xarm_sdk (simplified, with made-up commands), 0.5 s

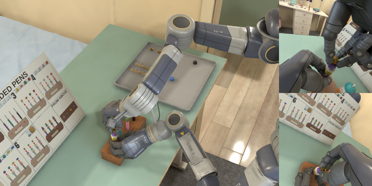R 574 16 155, -1 0 -100, 82 -57 0, 5, tips 14 35 125, 24 54 125, 5 55 125, -10 42 56, -22 42 51. L 578 15 86, 73 -37 -57, -45 -89 0, 3, tips 16 -38 124, 21 -54 125, 5 -58 125, -12 -49 120, -27 -52 109. Base. Camera 393 808 1111, 9 -71 -70, -99 -12 0
right.set_servo_cartesian([574.3, 15.9, 155.0, -179.7, 0.3, 55.5])
right.set_gripper_position(44)
right.move_thumb(13.9, 34.7, 124.5)
right.move_index(24.0, 54.4, 125.3)
right.move_middle(5.1, 55.0, 124.8)
right.move_ring(-9.6, 42.5, 56.1)
right.move_little(-21.7, 41.6, 51.2)
left.set_servo_cartesian([577.5, 15.0, 85.8, -180.0, -55.1, -27.0])
left.set_gripper_position(28)
left.move_thumb(15.7, -37.7, 124.1)
left.move_index(21.0, -53.6, 125.0)
left.move_middle(4.5, -58.0, 125.5)
left.move_ring(-12.3, -48.6, 119.8)
left.move_little(-26.8, -51.6, 108.9)
base.move(0.0, 0.0, 0.0)

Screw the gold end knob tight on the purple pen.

right.set_servo_cartesian([573.9, 15.0, 155.4, -179.6, -0.2, 87.3])
right.set_gripper_position(184)
right.move_thumb(14.3, 29.5, 124.6)
right.move_index(24.0, 65.4, 125.4)
right.move_middle(5.6, 63.9, 125.8)
right.move_ring(-9.6, 41.0, 61.8)
right.move_little(-21.7, 40.0, 55.8)
left.set_servo_cartesian([577.2, 14.5, 86.1, -180.3, -55.2, -26.7])
left.set_gripper_position(0)
left.move_thumb(16.2, -53.7, 117.9)
left.move_index(20.6, -49.0, 123.4)
left.move_middle(4.8, -47.1, 120.4)
left.move_ring(-11.3, -48.4, 120.0)
left.move_little(-27.5, -52.5, 108.9)
base.move(-0.2, -0.2, 0.0)
